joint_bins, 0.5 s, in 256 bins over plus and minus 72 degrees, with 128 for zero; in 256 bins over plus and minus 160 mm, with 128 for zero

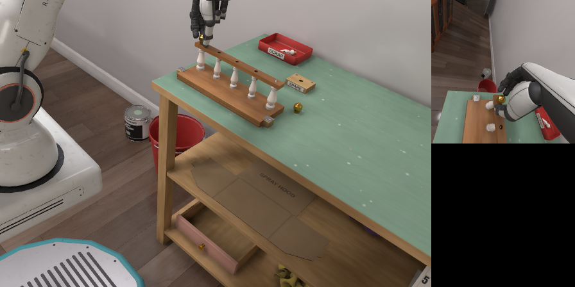R joints -1 29 86 24 64 -104, 689 142 951, -1 0 -100, 42 91 0, 36, tips 21 37 177, 34 95 178, 9 95 178, -14 57 93, -31 56 84. Torso joints 476. Camera -98 -655 1462, 58 50 -64, 72 -69 11

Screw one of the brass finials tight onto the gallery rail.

128 128 128 128 128 128 47 128 133 128 128 124 128 128 124 128 128 128 128 128 128 128 128
